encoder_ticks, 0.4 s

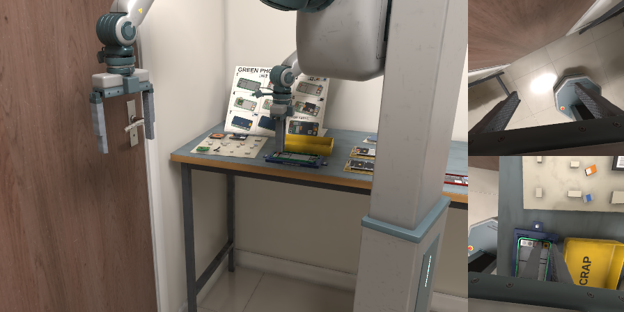R joints 74 55 -120 114 -120 56 -127, 442 -330 34, 0 0 -100, 30 -96 0, 20. L joints 114 -24 142 126 -84 -44 -95, 464 319 218, 0 0 -100, 0 -100 0, 128. Torso joints 909. Base. Camera -365 922 534, 60 -73 -34, -77 -63 0
2891,2678,683,3347,681,2690,608,20,3343,1780,3663,3485,1089,1548,969,128,909,0,0,2048

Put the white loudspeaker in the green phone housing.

2923,2648,701,3325,737,2714,619,26,3342,1781,3663,3483,1089,1548,969,128,909,0,0,2048
